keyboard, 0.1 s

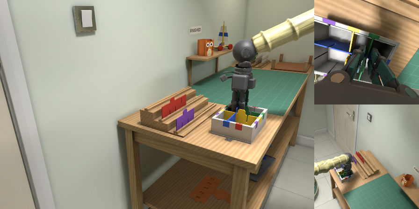R 323 372 910, 0 100 0, 59 0 81, 18. Camera 441, -1 35 94, 100 3 0

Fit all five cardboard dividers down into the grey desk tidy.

> r2
